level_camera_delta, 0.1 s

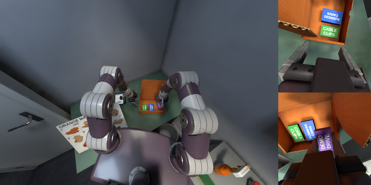R 193 759 414, 0 100 -1, 100 0 -3, 43. L -20 761 442, 45 89 0, -3 1 -100, 94. Base. Head 12 54. Camera 1660, 0 81 58, 100 0 0

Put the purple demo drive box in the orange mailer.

R500514501500500500493 L500500500 B500500500
